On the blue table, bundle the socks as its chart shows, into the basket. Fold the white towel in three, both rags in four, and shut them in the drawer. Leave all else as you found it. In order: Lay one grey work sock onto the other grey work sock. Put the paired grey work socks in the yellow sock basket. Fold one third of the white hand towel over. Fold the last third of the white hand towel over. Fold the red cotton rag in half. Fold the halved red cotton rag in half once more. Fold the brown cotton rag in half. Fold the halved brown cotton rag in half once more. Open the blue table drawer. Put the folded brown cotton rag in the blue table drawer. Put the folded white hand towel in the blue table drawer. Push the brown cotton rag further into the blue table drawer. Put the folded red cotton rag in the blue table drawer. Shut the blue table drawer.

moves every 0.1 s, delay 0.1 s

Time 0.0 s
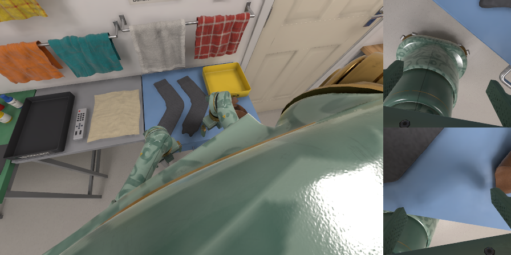C564 R526662329501600500581500558110e552610263 L474662293500600500582500557110e447607226 E465564

hold
E502490
E508466
E517432
E525401
E530381
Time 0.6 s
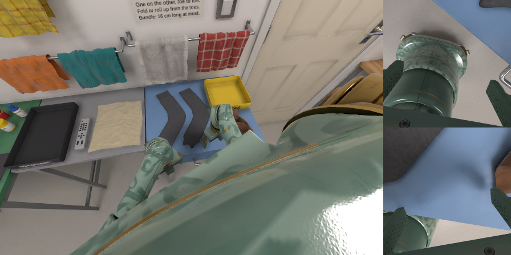C557 R528664327501600500583500556110e553612259 L475664292500600500583500555110e447609225 E466557

E530380
E525397
E517429
hold
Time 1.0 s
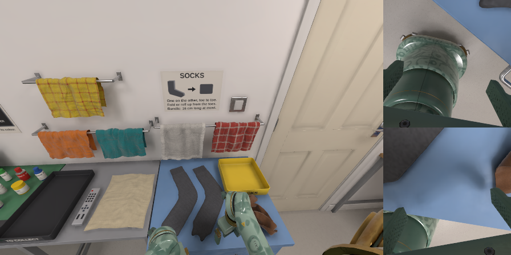C530 R540674316501600500589500546110e556621247 L482673288500600500589500545110e446618226 E473530

hold
hold
hold
hold
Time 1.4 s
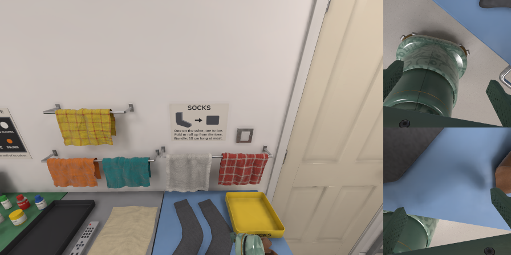C522 R542677314501600500590500543110e556624244 L484676288500600500591500542110e446621227 E475522

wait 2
E491512
E473538
E451570
E434592
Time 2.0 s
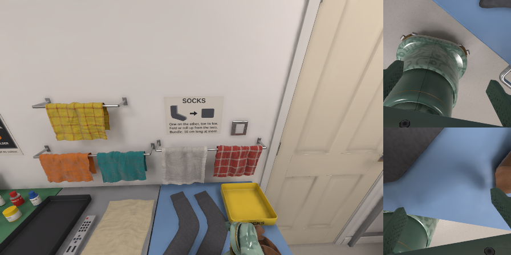C529 R535674318501600500586500551110e555622249 L479673287500600500587500550110e447618223 E470529

E432595
E445576
hold
hold
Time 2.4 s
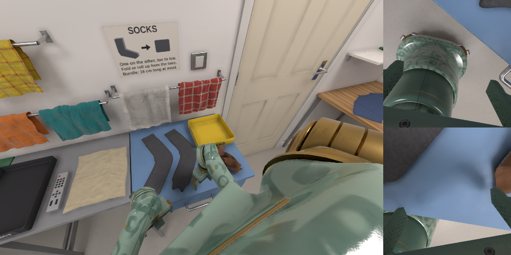C547 R513667328501600500572500569110e548615265 L466667284500600500573500568110e449612214 E457547

hold
hold
hold
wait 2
R499492499 L496493499
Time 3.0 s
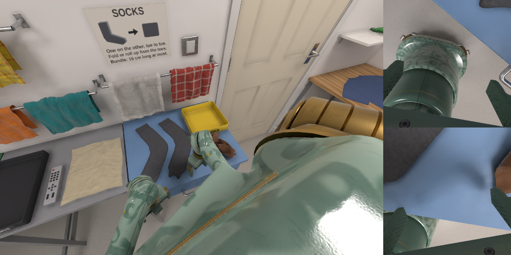C550 R510666329501600500570500571110e547614267 L464666284500600500571500571110e450611213 E455550

R499483499 L492485498
R497474499 L486478497
R495470498500500500460e513500516 L482474497500500500460
R493472498501498501460 L477475497501500502460
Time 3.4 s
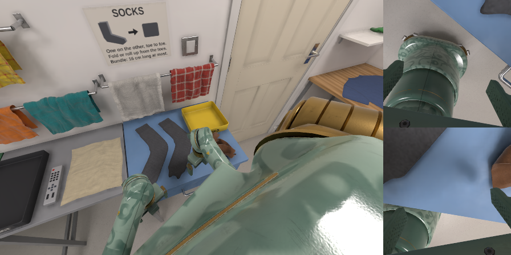C550 R509660328501600500570499571110e549614269 L461660283500600501571500571110e449611212 E455550

R492478498501495503460 L473478497503500504460
R489483498502492505480 L470481496505500505500
R486486499503491506500 L468483496506500507500
R483488499503490506500 L466485496507500508470e478499487
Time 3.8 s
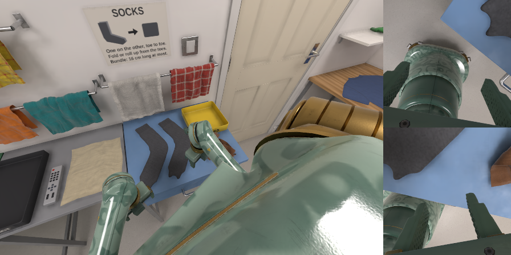C550 R506650327497600502565500576050e552614273 L450651282496600505571499571080e447612209 E455550

R481489499504490506500 L464485497507500508500e474498486
R479489499504490506500 L463486497508500507500
R478490500503490507500 L462487496508500507500
R476491500503489507500e492501503 L460488495507499508500
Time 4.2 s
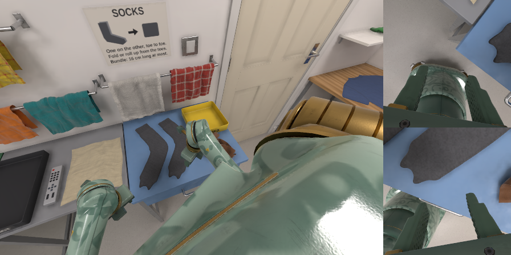C550 R497645327486599506552502585050e549614273 L433644280484597517571499570050e434611201 E455550

R473492500504489507500e490501502 L458489495507499508500
R471493500504490506500 L456490495507500508500
R470495500503490506500 L455491495507500508500
R470496500503491506500 L457493495507500507500
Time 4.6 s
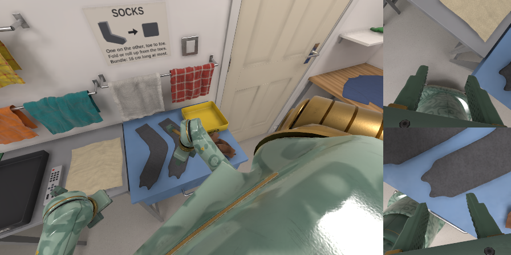C550 R485642327476597508538502592050e544615274 L416640278473593527571500571050e423607193 E455550

R471497500503491506500 L460495495507500506500
R475497500503493505500 L466496495506500505500
R482498501502495504500 L475498496504500504500
R491499500 L487499498502500503500
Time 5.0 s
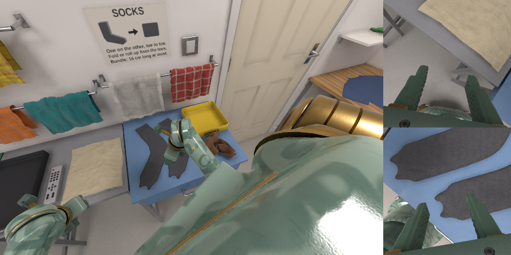C550 R475641327469595509528500596050e538615274 L402638277467588534571500571050e417604187 E455550

R498500500501499501500
Re503500502 L500500500
R500499500500500500500
hold
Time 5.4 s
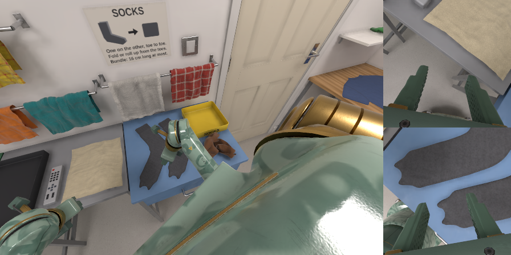C550 R472641327467594509525500597050e537615274 L398638276464586535571500571050e415603186 E455550

R500500500
B500500499
B502498491
B505493477
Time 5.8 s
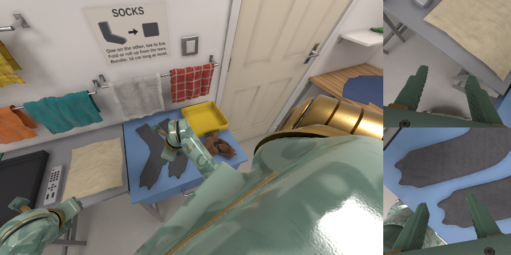C550 R472641328467594509525500597050e538615274 L398638276464586535571500571050e415603186 E455550

B509488461
B512485447
B514482436
B515480430
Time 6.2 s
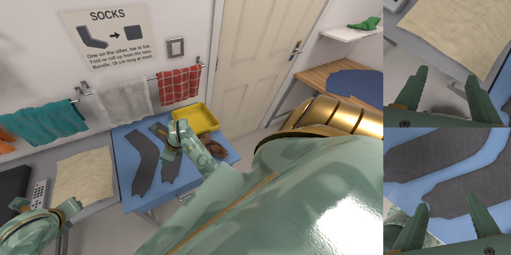C550 R472641328467594509526500597050e538615274 L398638276464586535571500571050e415603186 E455550

B515479428
B514480431
B513482438
B511485448
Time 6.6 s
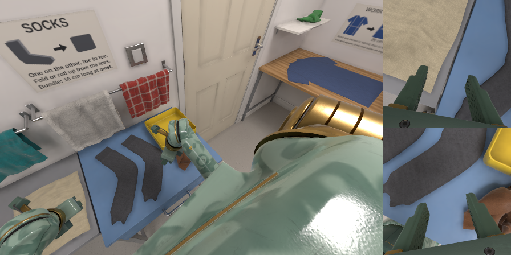C550 R472641327467594509526500597050e538615274 L398638276464587535571500571050e415603185 E455550

B508489462
L500499499 B505494479
hold
hold
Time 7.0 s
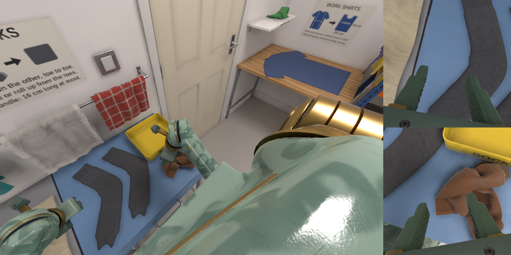C550 R472641327467594508525500597050e537615274 L398638276464587535570500571050e415603185 E455550

hold
hold
hold
hold
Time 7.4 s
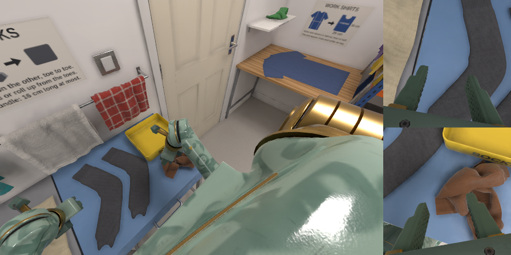C550 R472641328467594509526500597050e538615274 L398638276464586535571500571050e415603186 E455550

hold
E502501
E519503
E548506
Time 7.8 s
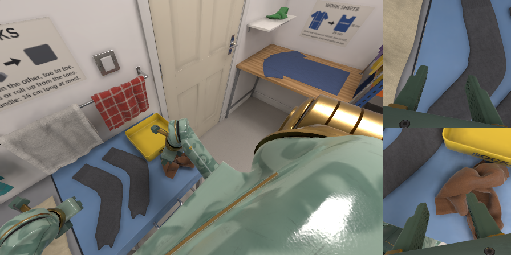C550 R473641328467594509526500597050e538615274 L398638277465587535571500571050e415603186 E455550

E582510
E608513
E619515
E611514
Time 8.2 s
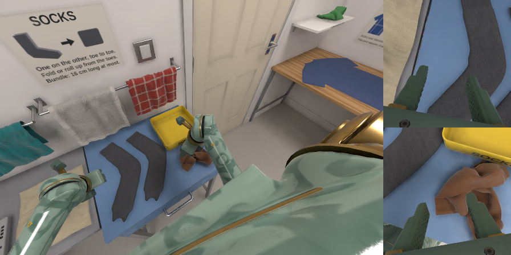C552 R506640332472594519556500583050e550614260 L418637308478587545590500544050e405602217 E474552

E585511
hold
hold
hold
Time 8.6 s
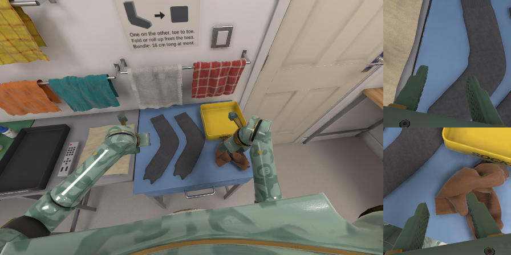C555 R538639325479594528580500560050e556613243 L448636331494587550599500512050e405601250 E493555

hold
hold
hold
hold
R493501499500498500500 L504501505500499500500
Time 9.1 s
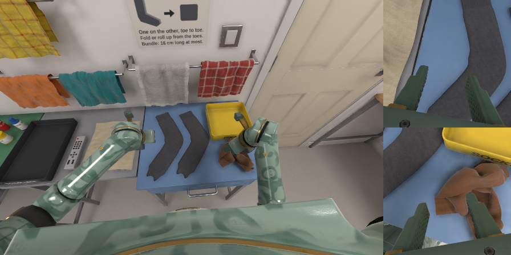C555 R540639324480594528582500558050e556613241 L451636333495587550600500509050e405601252 E495555

R485503498499495499500 L509503511500497500500
R477505498499493499500 L515505517500496500500
R471506497499491499500e494500503 L519506521501495500500
R466507496499489499500e498500505 L521507524501494500500
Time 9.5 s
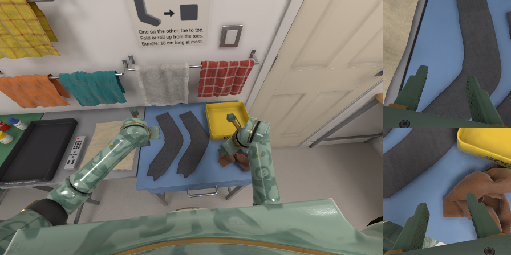C555 R533641323479594526577500564050e554613242 L455638338493586550599500513050e410602256 E495555

R464508496499488498500e498499508 L522507526501494500500
R463508496499488498500e497499510 L524507527501494500500
R462508496499488499500e495499511 L524508527501494500500
R462508496498488499500e495498512 L524508527501494500500
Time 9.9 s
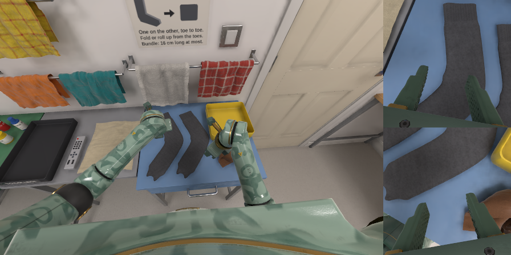C555 R516645321478596520563499577050e552613246 L466642351488586550597500523050e426602268 E495555

R463508496498488499500e495498515 L523507527501494500500
R465507496499489499500e496498515 L522507526501494500500
R469506496499490499500e495498514 L520507523501494500500
R475505497499492499500e494497511 L516505518501495500500
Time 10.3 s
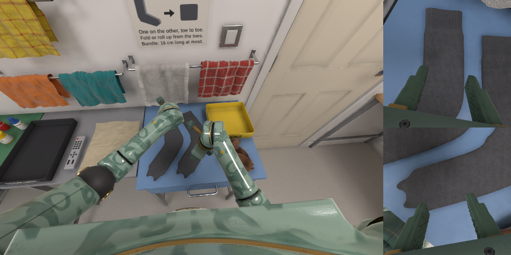C555 R502648320477596514550500586050e550612252 L475645362483585549595500532050e439596277 E495555

R481504497499493500500e496497509 L512503513501497500500
R489501498e500499506 L506501507
R497500499
L500500500
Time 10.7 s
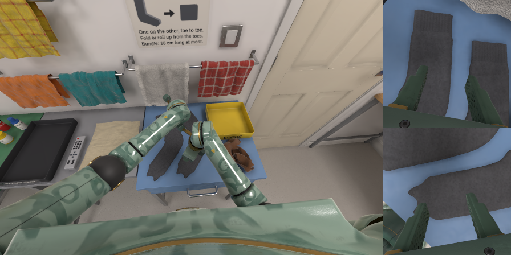C555 R496649319477597511545500589050e549611255 L478646365481585549594500535050e444593281 E495555

hold
hold
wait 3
R500499500e501505503 Le499507500
Re502509505 L500499500e498511500
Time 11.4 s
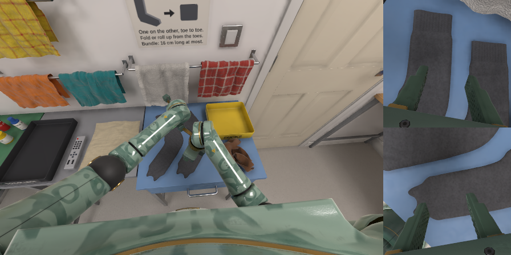C555 R497649319477597511545500589050e549611255 L478646365482585550594500534050e444593281 E495555

R500499500e504511506 Le498513500
Re504511507 Le498513501
R500499499e504513508 L500499499e499516501
Re505515509 Le499518501
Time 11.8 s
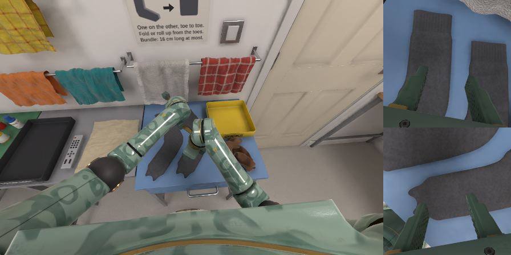C555 R497644318477597512545500589050e551610256 L478641364482585550594500534050e444593280 E495555

Re505516511 L500499500e500519502
Re505517514 Le500520502
Re506518516 Le501522503
Re507519518 Le502523503
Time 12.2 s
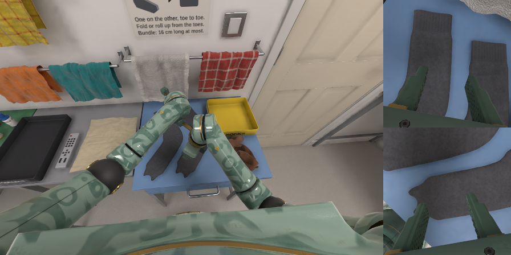C555 R497637316477597512545500589050e553609258 L478633362482585550594500534050e443593279 E495555

Re507518519 Le503523503
Re507517520 Le504522503
R500499499e507516521 Le505522504
Re507515523 Le506522504
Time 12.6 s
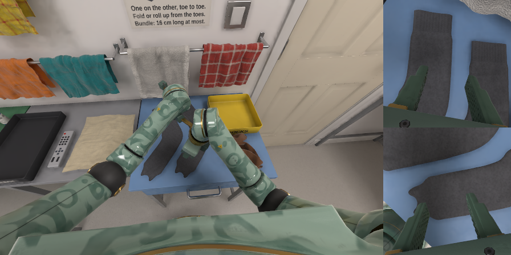C555 R497627314477597512545500589050e556608263 L478624360482585550594500534050e445594277 E495555

Re508514524 Le507522504
Re507513525 Le508521504
Re507512526 Le509521505
Re507511527 L501500500e510521505
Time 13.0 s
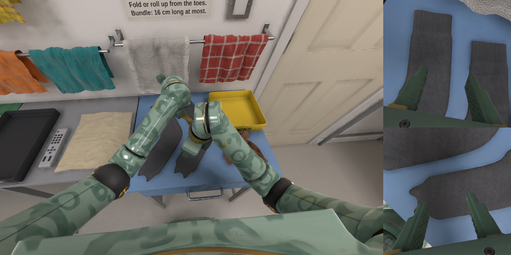C555 R497618310477597512545500589050e559605270 L478615357482585550594500534050e448594276 E495555

Re507510528 Le510521505
Re508508530 Le511521505
R500500499500499500500e509505533 Le512520505
Re509503534 Le514520505
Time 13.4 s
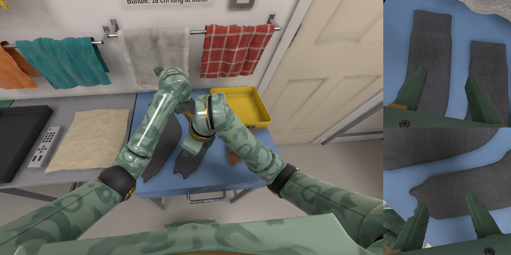C555 R498609307477597512545500589050e563600278 L479606353482585550594500534050e452594274 E495555

Re507501530 L500500499e513517505
Re505500523 Le511513504
R500500499e503500517 L500500500e508510503
R500501499e502501513 Le507508503
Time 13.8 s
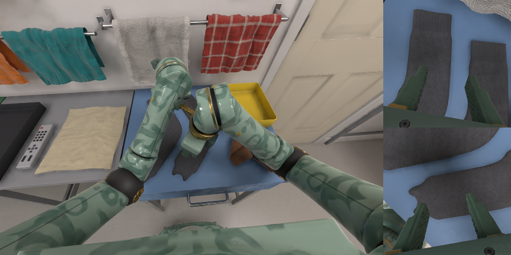C555 R498601304477597512545500589050e566593287 L479598350482585550594500534050e458594273 E495555

Re501501510
hold
hold
hold
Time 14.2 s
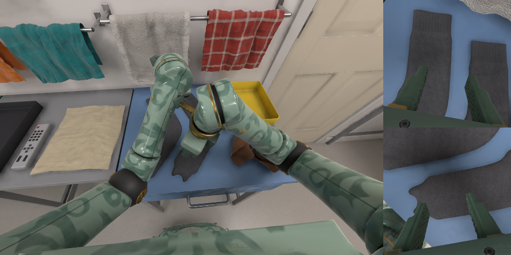C555 R498599302477597512545500589050e567590290 L479595349482585550594500535050e460594272 E495555

L500501499
hold
hold
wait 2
L499498502501500500500
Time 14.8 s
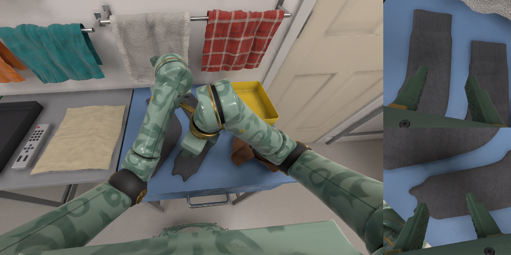C555 R498599303477597512545500589050e567591290 L479596349481585550594500535050e460594272 E495555

L496494505503501500500e488501507
L492490509506502500500e477500511
L488487511508504499500e466498514
L486484512508505499500e457494515
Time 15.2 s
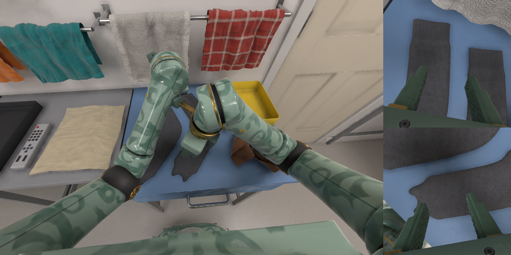C555 R498599302476597512545500589050e567590290 L477593351482582555595498533050e455593275 E495555

L482483511508506500500e450489517
L479484509507506501500e443484516
L476487504506506501500e437479514
L472490499503505501500e435473510
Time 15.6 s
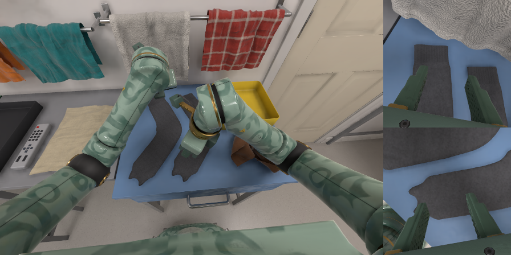C555 R498599302476596512545500589050e567590290 L469586355487575565597496524050e435589281 E495555

L467495493499505501500e435469504
L463498488496503501500e437465498
L460502484494501500500e441464493
L460504480493499500500e447465489
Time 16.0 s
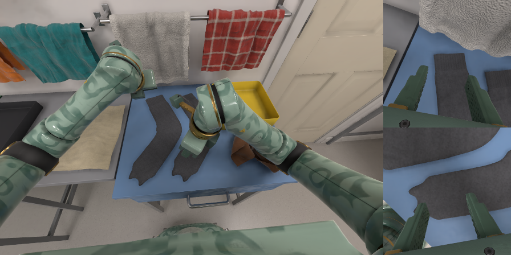C555 R498599302476596512545500589050e567590290 L455585352489576565598498519050e409577283 E495555

L462505478492497500500e455468486
L466505478492496499500e464472485
L472504480492496499500e472477486
L479503485494496499500e480483489
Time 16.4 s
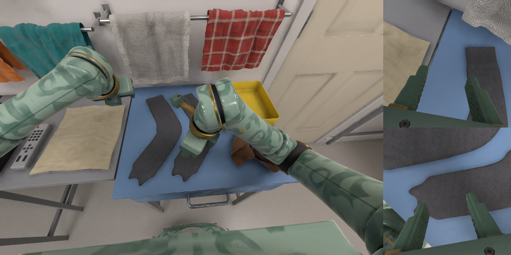C555 R498599302476596512545500589050e567590291 L439587342487583554597500524050e387561276 E495555

L487501491496497499500e489489493
L494501495
hold
hold
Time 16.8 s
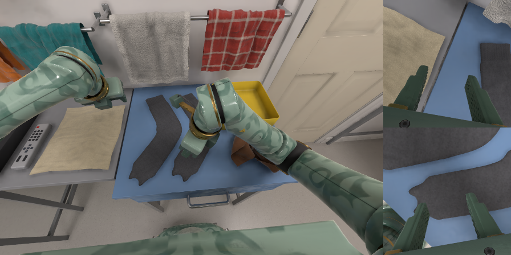C555 R498599302477597512545500589050e567590290 L435588340486585551596500527050e384559274 E495555

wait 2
R500500501501499500500
R500500504503498499500
R501500508506497499500
R501499512508495499500
